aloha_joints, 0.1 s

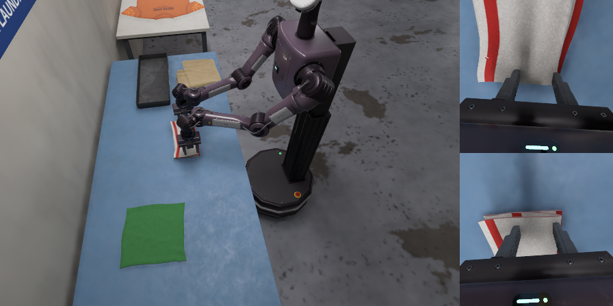R joints 36 -6 -19 58 54 -98 -126, 598 -136 31, 0 0 -100, -100 -1 0, 52. L joints 37 -10 -21 56 52 -96 61, 595 91 30, 0 0 -100, -100 -1 0, 52. Torso joints 756. Base. Camera 576 941 1105, -13 -59 -80, -98 21 0
[0.647, -0.175, -0.371, 0.978, 0.912, -1.679, 1.072, 0.47, 0.636, -0.108, -0.335, 1.017, 0.949, -1.705, -2.196, 0.47, 0.756, 0.000, 0.000, 0.000]

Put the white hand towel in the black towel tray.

[0.645, -0.180, -0.356, 0.976, 0.907, -1.669, 1.068, 0.47, 0.636, -0.114, -0.326, 1.009, 0.944, -1.693, -2.194, 0.47, 0.756, 0.000, 0.000, 0.000]
